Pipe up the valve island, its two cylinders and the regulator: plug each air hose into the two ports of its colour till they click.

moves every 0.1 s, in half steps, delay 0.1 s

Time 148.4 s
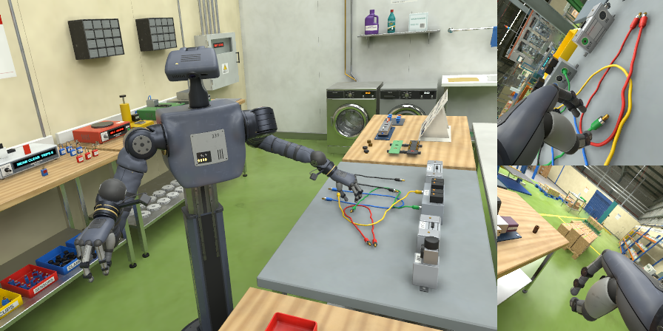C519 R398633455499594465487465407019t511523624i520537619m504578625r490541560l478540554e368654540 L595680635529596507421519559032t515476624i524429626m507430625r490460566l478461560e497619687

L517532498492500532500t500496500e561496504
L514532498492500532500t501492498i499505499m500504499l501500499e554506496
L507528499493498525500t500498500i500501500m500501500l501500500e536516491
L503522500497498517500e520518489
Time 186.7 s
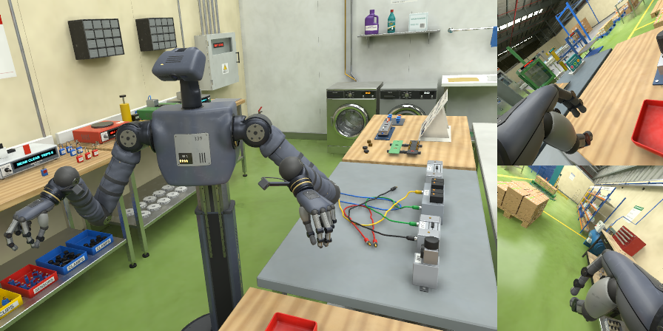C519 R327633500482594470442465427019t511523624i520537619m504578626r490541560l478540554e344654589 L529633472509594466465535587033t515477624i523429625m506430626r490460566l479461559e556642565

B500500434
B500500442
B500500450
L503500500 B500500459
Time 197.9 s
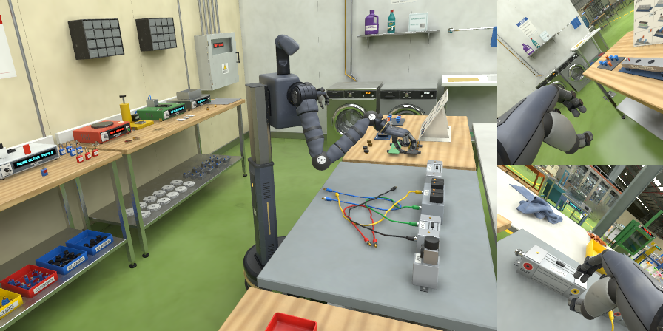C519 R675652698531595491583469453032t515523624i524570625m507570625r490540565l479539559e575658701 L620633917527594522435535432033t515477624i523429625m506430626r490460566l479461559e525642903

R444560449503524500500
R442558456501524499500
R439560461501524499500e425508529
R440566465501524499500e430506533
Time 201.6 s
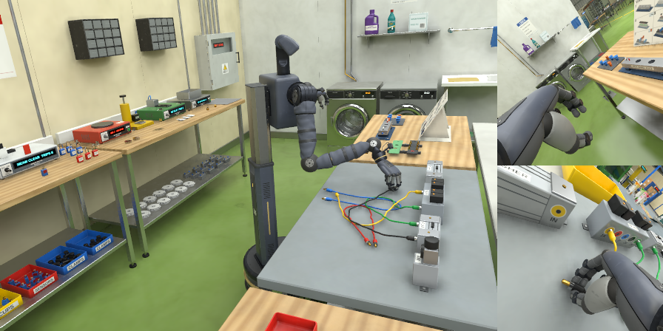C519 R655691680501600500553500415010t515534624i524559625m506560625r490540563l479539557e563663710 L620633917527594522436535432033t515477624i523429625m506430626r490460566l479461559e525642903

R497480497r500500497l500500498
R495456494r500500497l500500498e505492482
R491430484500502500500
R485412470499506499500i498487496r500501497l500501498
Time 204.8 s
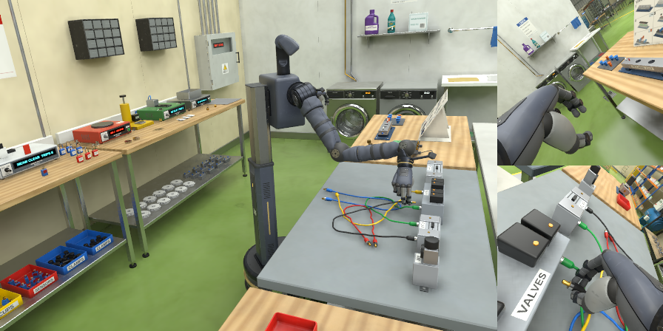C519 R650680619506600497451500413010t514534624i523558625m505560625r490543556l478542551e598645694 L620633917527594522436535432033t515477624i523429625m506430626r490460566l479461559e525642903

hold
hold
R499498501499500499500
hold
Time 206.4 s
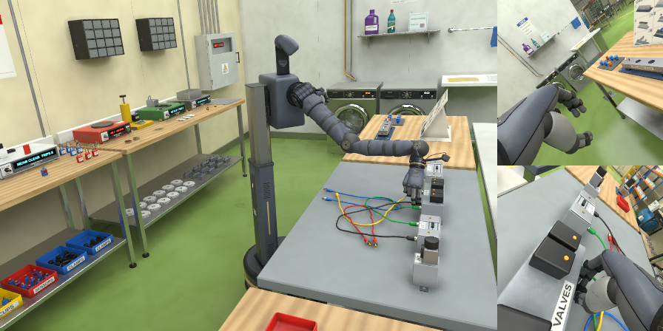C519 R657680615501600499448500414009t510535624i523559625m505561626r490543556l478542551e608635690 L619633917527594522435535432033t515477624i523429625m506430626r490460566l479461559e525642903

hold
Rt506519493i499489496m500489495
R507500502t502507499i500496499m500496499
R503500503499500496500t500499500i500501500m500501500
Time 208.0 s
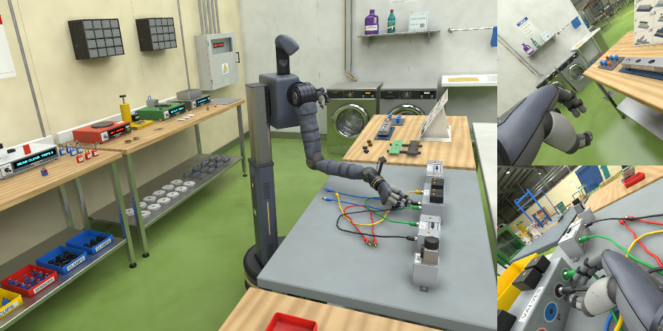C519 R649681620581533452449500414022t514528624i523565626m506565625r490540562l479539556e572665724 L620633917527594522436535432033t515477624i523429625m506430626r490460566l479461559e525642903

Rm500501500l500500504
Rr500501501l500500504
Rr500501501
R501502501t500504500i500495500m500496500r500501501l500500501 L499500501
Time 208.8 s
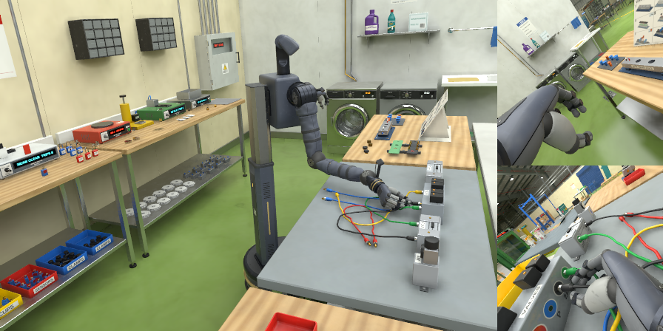C519 R650682620582531452449500414011t515533624i523559626m507560625r490540566l479539560e574665727 L620633918527594522435535432033t515477624i523429625m506430626r490460566l479461559e524642903

Rt500504500i500493499m500494500
Rt500505500i500492499m499494500
Rt500505500i500493499m499494500
Rt500505500i500494499m500493499
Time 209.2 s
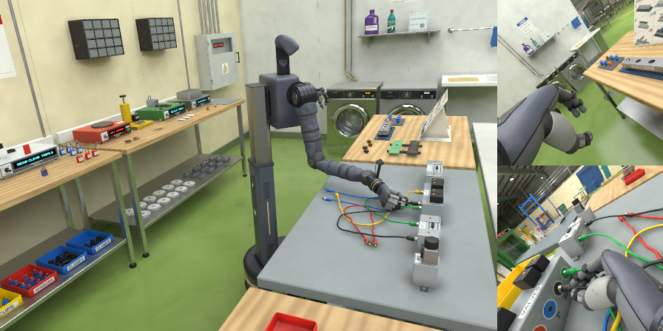C519 R649682620582531452449500414000t515538625i524551626m506555626r490540566l479539560e574665727 L620633917527594522435535432033t515477624i523429625m506430626r490460566l479461559e524642903

Rt500506500m500497499
R504502499t500507499
R513498496t500507499
R522496491t503525489i496490496m498483492r500500499l500500499
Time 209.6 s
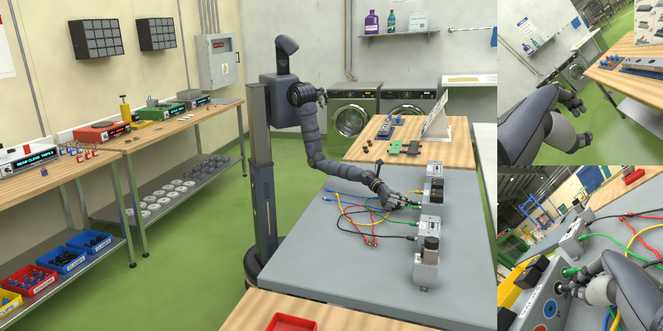C519 R650682620582531452449500414000t515540625i525548625m507556628r490540566l479539560e574665727 L619633918527594522436535432033t515477624i523429625m506430626r490460566l479461559e524642903

R532496487t507544471i492479489m497472483r500500497l500500497
R542496483t511551461i490475485m498468478
R546498479t510540470i493481489m501474483r500500497l501500497
R549494473t508533477i495486491m499478486r500500497l501501497
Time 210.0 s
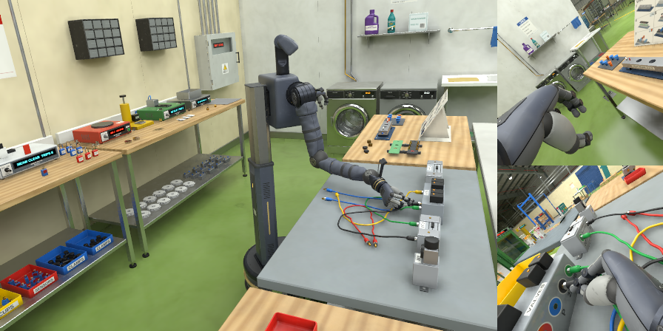C519 R652682620581532451449501414000t513552621i522541622m505551624r490540563l479539557e577665726 L619634918528594522436535432033t515477624i523429625m506430626r490460566l479461559e524642903

R549494471t507528482i496488493m499480489
Rt506524486i496490495m499483491r500501498
R535494476t505520490i498493497m500485493l500501499
R519494482t505515493i498495497m500487494r499501499
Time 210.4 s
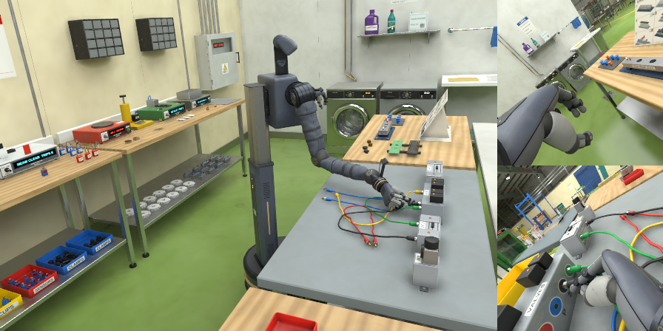C519 R653682620581533451448501415000t513551620i522542623m505551625r491541560l479540554e580664727 L618634919528593522436535432033t515477624i523429625m506430626r490460566l479461559e524642903

R503496489t504510496i499496498m500490495r499501500e482504489
R492498494t504505499i501499500m502492497l500500501e475504493
R492498494t503500501i501502501m502495498r500500502l500499502e483502494
R496498493t502499501 L501500499
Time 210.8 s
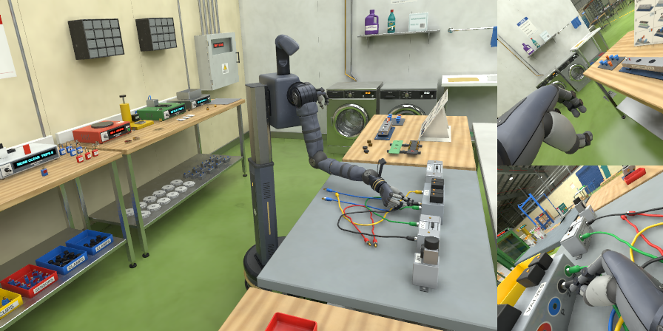C519 R652682620582531452449500414000t514550621i523544623m506552626r490541560l479541554e576665727 L619633918527594522436535432033t515477624i523429625m506430626r490460566l479461559e524642903

Rr500499502l500499502 L501500499
hold
Rt501487503m499506499r500500501
Rt500479502m499513499
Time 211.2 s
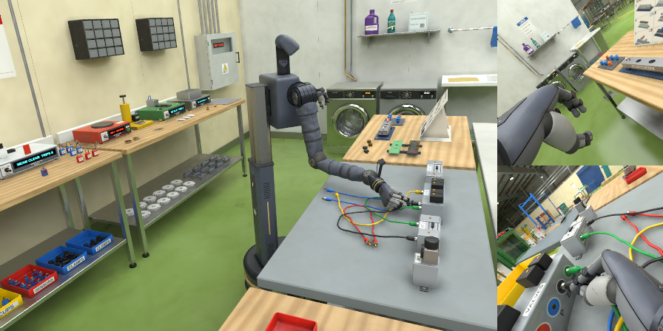C519 R651682620582531452450500414000t513549622i522544624m505552626r490540562l478539556e575665727 L620633918527594522436535432033t515477624i523429625m506430626r490460566l479461559e525642903

Rt501479503m499513499
Rm499511500
Ri501503501
hold
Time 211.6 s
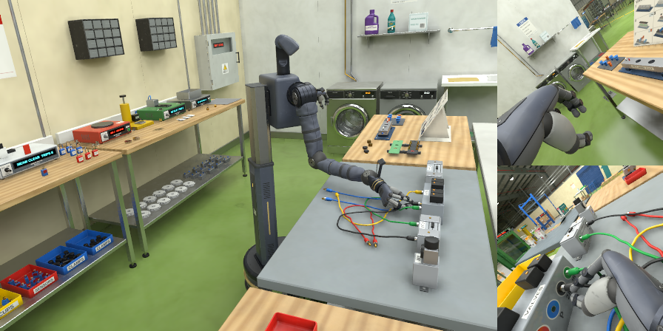C519 R651682620582531452449500414009t514529624i522542623m504564625r490541563l478539557e575665726 L620633918527594522435535432033t515477624i523429625m506430626r490460566l479461559e525642903

R501500499t500499500 L499500499
hold
hold
hold
R499492499
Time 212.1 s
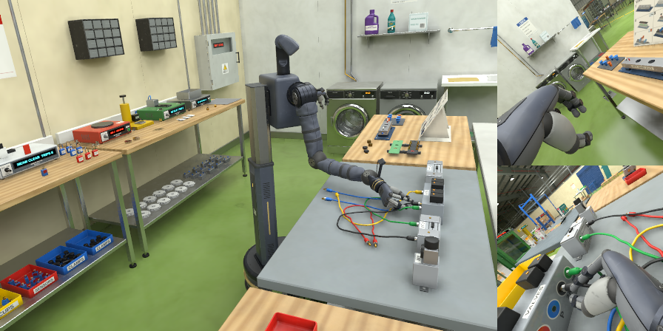C519 R651682620582531452449500414011t514528624i522543623m504566625r490541563l478539557e575665726 L620633917527594522435535432033t515477624i523429625m506430626r490460566l479461559e524642903

R496486501
R497488500
hold
R500500500
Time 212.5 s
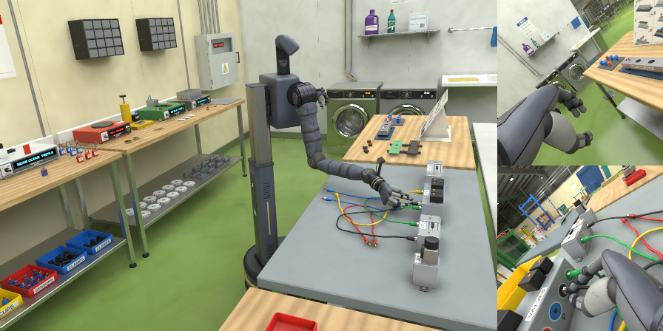C519 R650680620582531452449500414013t514528624i522545623m504567625r490541563l478539557e574665726 L620633917527594522435535432033t515477624i523429625m506430626r490460566l479461559e524642903

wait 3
R499500499
R497500497
hold
hold
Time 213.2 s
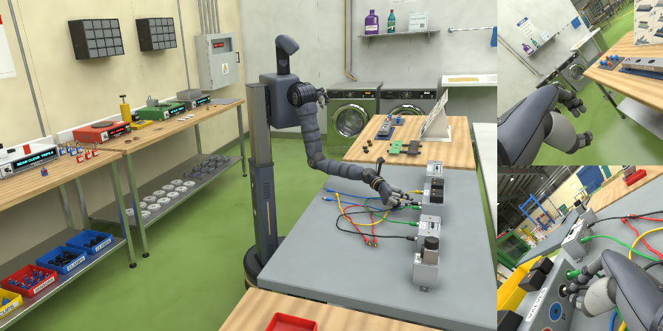C519 R650680620582531452449500414013t514528624i522545623m504567625r490541563l478539557e573665726 L620633917527594522436535432033t515477624i523429625m506430626r490460566l479461559e524642903

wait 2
Rt501500500i501518502m503498500r500500502l501500502
Ri502521502m504498500l501500503
Ri501517501r500500502
Rm501500500r500500502l500500503
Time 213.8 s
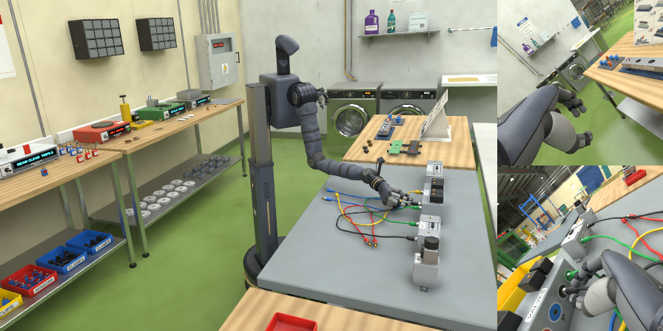C519 R650680619582531452449500414019t514528624i524558625m506565625r490541564l479539558e573665726 L620633917527594522436535432033t515477624i523429625m506430626r490460566l479461559e524642903

Rm499500500
Rl500500502
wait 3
Rl500500499
R499502501
R496506501
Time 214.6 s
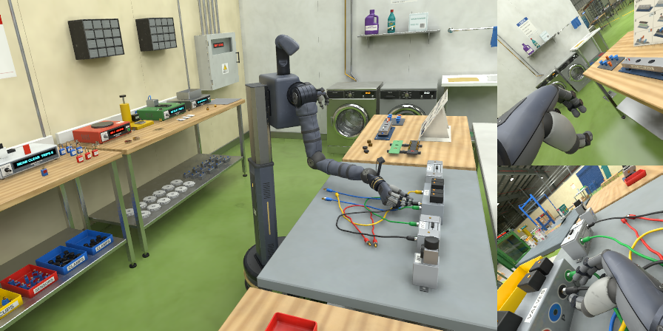C519 R650680619582531452449500414022t515528624i524565625m506565625r490541566l479539561e573665726 L620633917527594522435535432033t515477624i523429625m506430626r490460566l479461559e524642903

R494510500
R492512500
hold
R494506500r500499500l501500499
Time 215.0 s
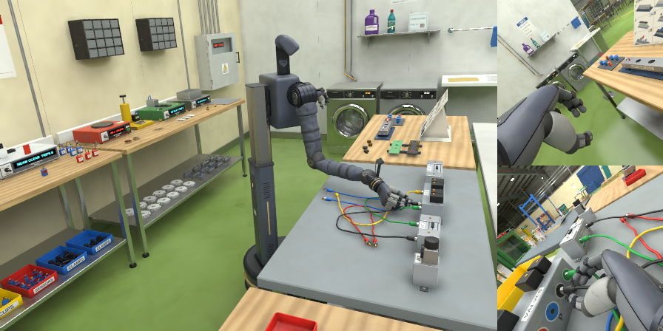C519 R649681620582531452450500414022t515528624i524565625m506565625r490541566l479539560e573665727 L620633917527594522435535432033t515477624i523429625m506430626r490460566l479461559e524642903

R497504500
Rm500501501
hold
Rt501508500i497493500m497492500
hold
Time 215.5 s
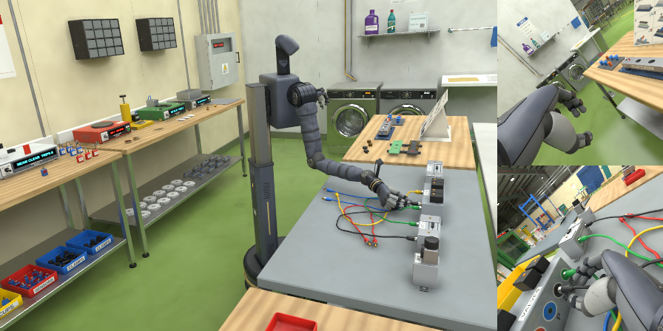C519 R649682620582531452449500414022t515528624i524565625m506565626r490540566l479539559e573666727 L620634918527594522436535432033t515477624i523429625m506430626r490460566l479461559e524642903

hold
Rt500502500m500498500
hold
hold
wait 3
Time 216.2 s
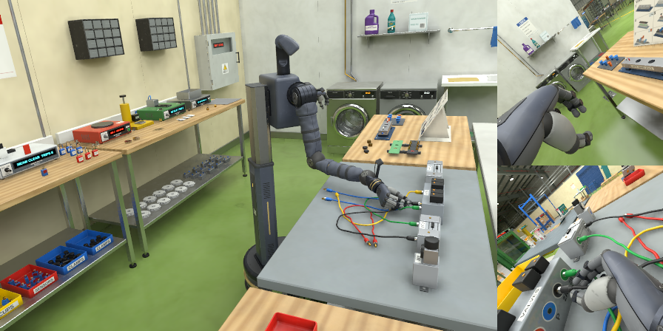C519 R649682620582531452449500414007t516535624i521558625m504557625r490540566l479539559e573666727 L620633917527594522435535432033t515477624i523429625m506430626r490460566l479461559e524642903

hold
Rt500504500i500498500m500493496
hold
Ri500498500
R501500501
R499500501
hold
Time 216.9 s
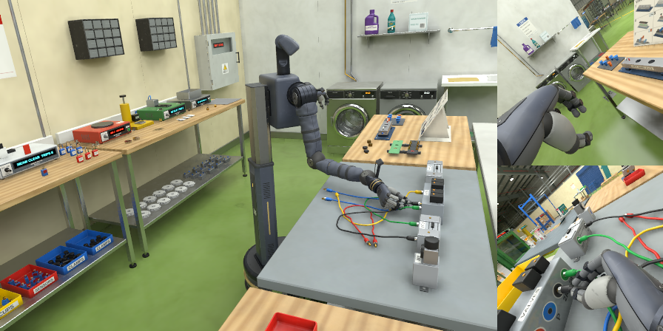C519 R649682620582531452449500414001t516539625i521556625m504554624r490540566l479539559e573666727 L620633917527594522435535432033t515477624i523429625m506430626r490460566l479461559e524642903

R500500500
hold
hold
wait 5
R510498499
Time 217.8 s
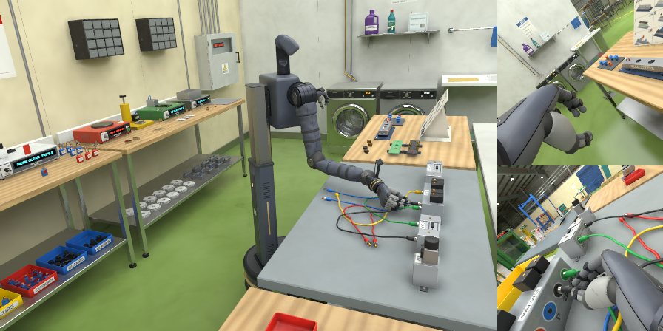C519 R649682620582531452449500414001t516539625i521556625m504554624r490540566l479539559e573666727 L620633917527594522435535432033t515477624i523429625m506430626r490460566l479461559e524642903

R520496495499500499500
R531494490
R542494486
R547496483t501503499e537490481
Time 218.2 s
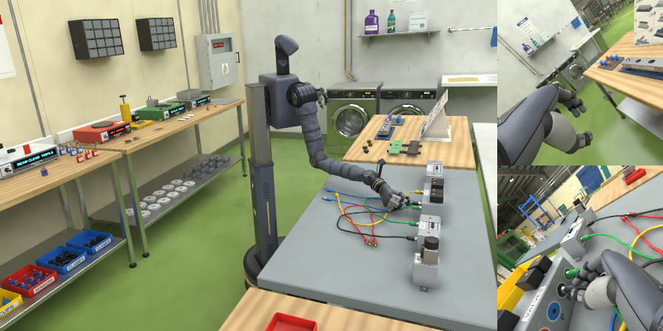C519 R652682619582531451449500414003t515536625i521557626m504552622r490540566l479539559e577665727 L619633918527594522436535432033t515477624i523429625m506430626r490460566l479461559e525642903

R550494481t502507498i500497500m501498500
R544494486t502511497i500494499m501497501 L506500497
Rt502515496i499489497m501496501
R510488502t503518495m501495500
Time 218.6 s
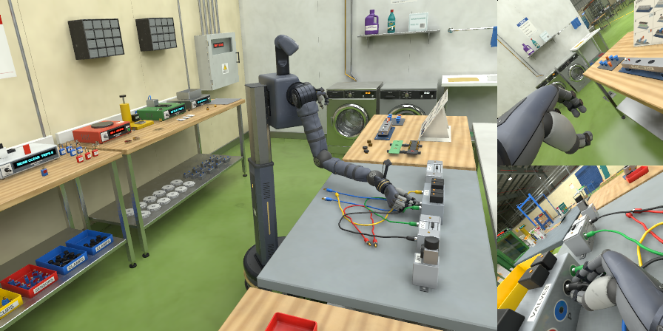C519 R656683616581532451448501414005t514536625i522561627m505551623r490540566l479539559e582664724 L619633917527593523435535432033t515477624i523429625m506430626r490460566l479461559e525642903

R491488508
R477490513
R465490516
R468490513t500502499m498500496 L497500503
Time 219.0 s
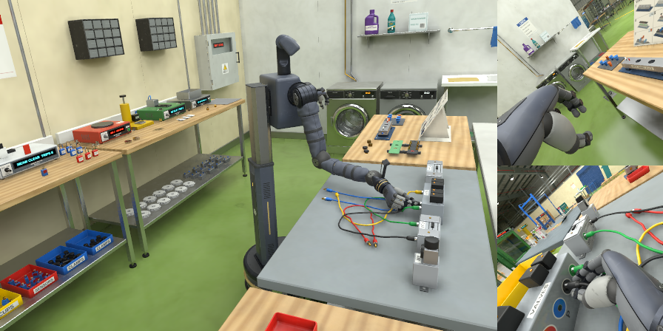C519 R655682618582531452450500414003t515539625i522563628m505550624r490540566l479539559e579664725 L620633917527594523436535432033t515477624i523429625m506430626r490460566l479461559e524642903

Rt500502498m497505497 L497500503
Rm499501496
Rt500499499m501499499
Rt500499501i499492498
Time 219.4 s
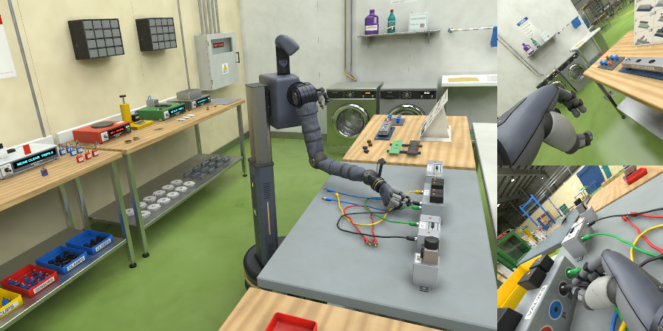C519 R652681619582530452449500414000t515541623i521556626m503551621r490540566l479539559e576665727 L620633917527594523436535432033t515477624i523429625m506430626r490460566l479461559e525642903

Ri499492498m501499501
R496498501501502501500t500492501i502505499m502512504r500501500l499500501
R499496501507502513500t500482500i503517498m503523504
R500492500512500527500i504520497m504527503
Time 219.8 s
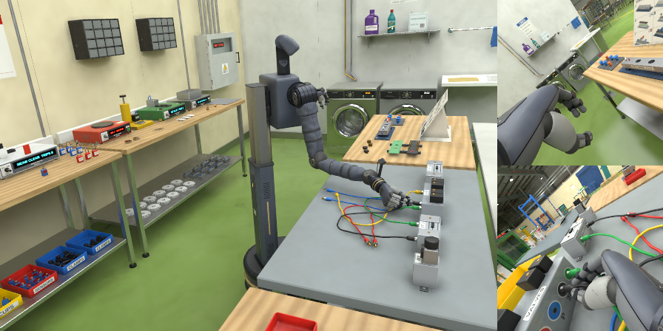C519 R651681619581532451449500414005t515536624i522558626m505554623r490540566l479539560e576665727 L620633917527594522435535432033t515477624i523429625m506430626r490460566l479461559e525642903

R500486497518500540500t500490500i502514499
R500486500522498547500i500503501m501507500e489488439
R496482504511494539500i499497501m499502500l501501500e485490454
R487476509495486527500t500501500i499496501m499500500l501500500
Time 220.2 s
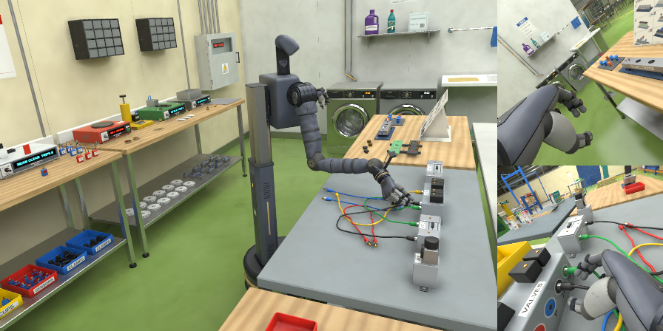C519 R651680620568560458450497414037t515522624i524574625m508576625r490540566l478539560e572664717 L620633917527594522435535432033t515477624i523429625m506430626r490460566l479461559e525642903

R472470523481476529500m499496500 L499500501
R459462535473466539500m499495500
R452466542474462543500
R452474545477460546500e388472459
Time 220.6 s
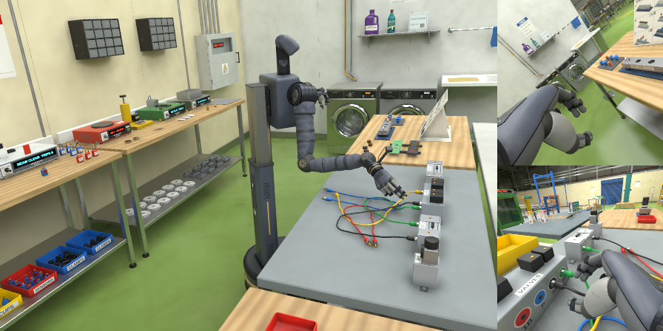C519 R644673626560570461471473408033t515523624i524570625m507572626r490540566l479539560e559663712 L620633918527594522435535432033t515477624i523429625m506430626r490460566l479461559e525642903

R455480545480458546500m500499500e390458449
R456484544483456546500e396446444
R457486542486456546500e404432439
R456490541488454546500
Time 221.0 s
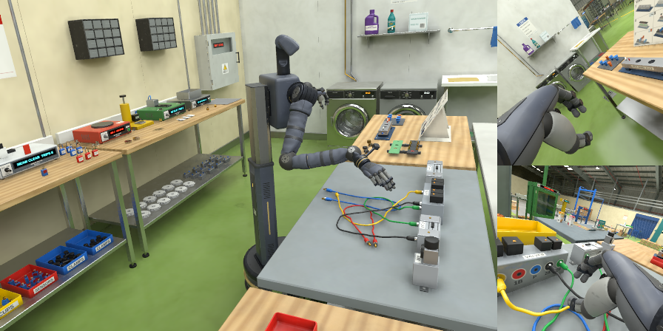C519 R633670636544583466513457411032t515523624i524570625m506571625r490540566l479539560e536655703 L620633917527594522435535432033t515477624i523429625m506430626r490460566l479461559e525642903

R458492534490452545500
R458494528493450542500e431404441
R457496524494448538500e440416463
R455498523496446537500e447424476
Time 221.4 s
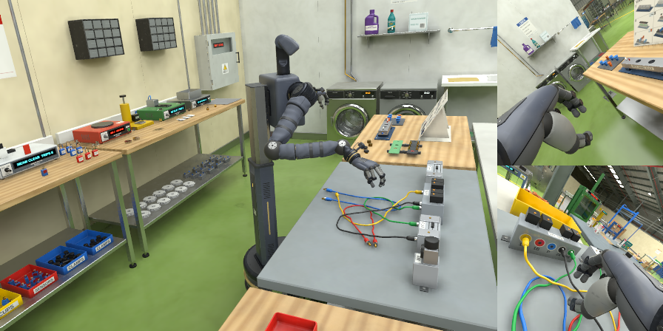C519 R623669643525593473557463427032t515523624i524570625m506571625r490540566l479539560e518636690 L620633917527594522435535432033t515477624i523429625m506430626r490460566l479461559e525642903

R451500521495444532500e450420481 L500500500
R448502521495442530500e451420488
R445504524495442524500e456450514
R445504526495444518500e459484538
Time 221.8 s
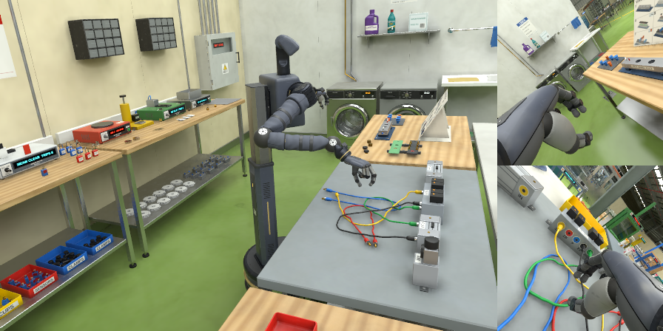C519 R612669648513596477589478459032t515523624i524570625m506571625r490540566l479539560e507619686 L620633917527594522436535432033t515477624i523429625m506430626r490460566l479461559e525642903

R444506536495444515500e463504551
R440508545494442514500e466508554
R439510557494440511500e468506557
R437514570494438511500e470504558
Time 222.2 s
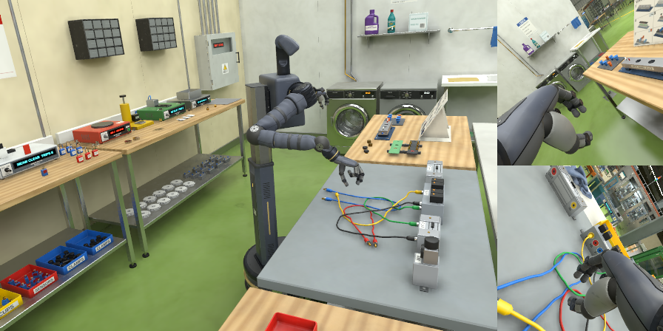C519 R599670656512597478599488500032t515523624i524570625m506571625r490540566l479539560e499618696 L620633917527594522436535432033t515477624i523429625m506430626r490460566l479461559e525642903

R439516581492436512500e475504556
R446518589494438514500e480504549
R454522595495440518500e486504538
R460528598496440520500e493504525
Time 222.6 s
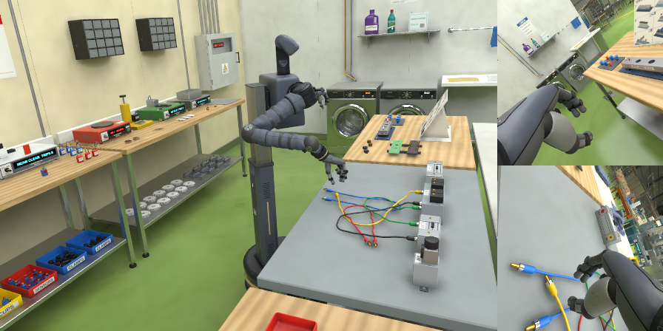C519 R587673674513597478590498544032t515523624i524570625m506571625r490540566l479539560e493619708 L620633917527594523436535432033t515477624i523429625m506430626r490460566l479461559e525642903

R470530585498450518500e501512518
R482530563501464516500e507526516
R492522538501480510500e511526512
R498510515501492504500e505514506
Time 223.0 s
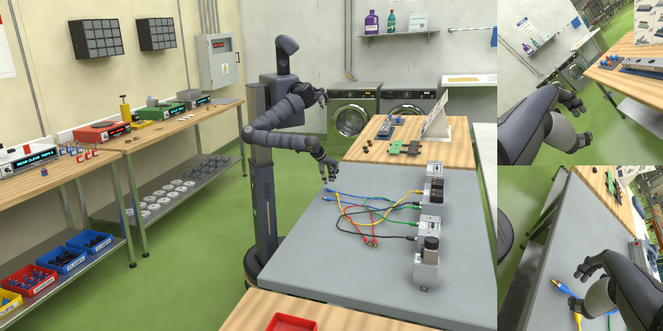C519 R581679690509598480570508571032t515523624i524570625m506571625r490540566l479539560e492622714 L620633918527594522436535432033t515477624i523429625m506430626r490460566l479461559e525642903

hold
hold
hold
R501504483501500501500t500503499i500498499m500498499e511518498
R503510468504500502500t501512497i499494499m500494498r500500498l500500498e523532492
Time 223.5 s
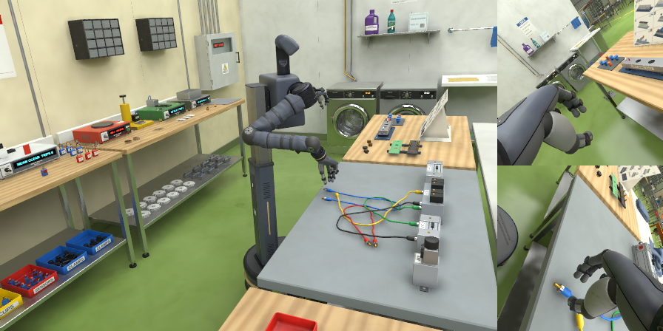C519 R581680691508598480569509572032t515523624i524570625m506571625r490540566l479539560e493623715 L620633917527594522436535432033t515477624i523429625m506430626r490460566l479461559e525642903

R504512458506500503500t500505499i500498499m500497499r500500499l500500499e523524478
R503512459508500503500t501512497i499494499m500494498r500500498l500501498
R502514482510500505500t499494502i500502501m500502501r500500501l500500501
R502518511514500506500t500504500i500498500m500498500r500500499l501500500
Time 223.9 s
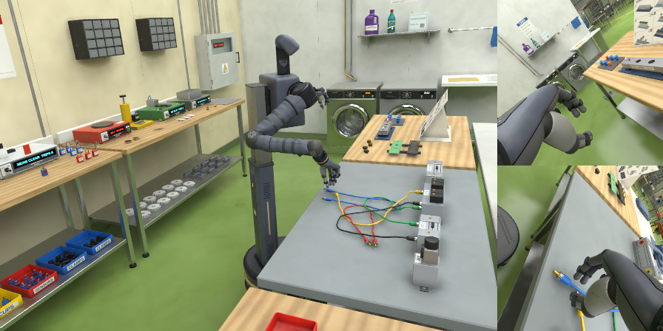C519 R582682684506599485569507572019t516532622i523566624m506566624r490540565l479539559e497628710 L620633917527594522435535432033t515477624i523429625m506430626r490460566l479461559e525642903

R502518528515500508500t499492502i501503501m500503502r500500501l500500501
R502520531514500506500r500500501
R502522520513500505500
R501524504511500503500
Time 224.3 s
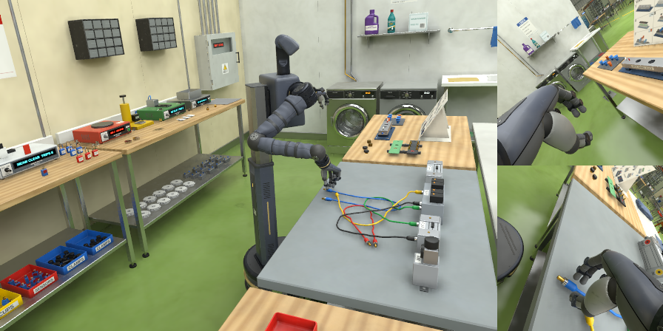C519 R582687688502600495568503573023t515528624i524567625m506567625r490540565l479539559e500630708 L620633918527594522435535432033t515477624i523429625m506430626r490460566l479461559e525642903

R499520499
R499514499
R500506500
hold
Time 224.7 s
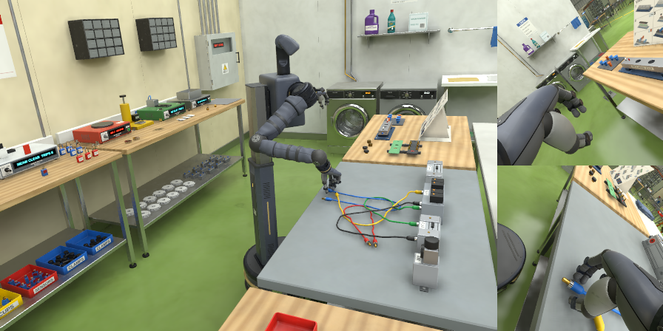C519 R582691689500600500568500573026t515526624i524568625m506567625r490540566l478539559e501631708 L620633917527594523435535432033t515477624i523429625m506430626r490460566l479461559e525642903

hold
Rt501500500
Rt501504500i500496500m500496500
R500502500t500505500i500495500m500495500
Ri500495500m500495500
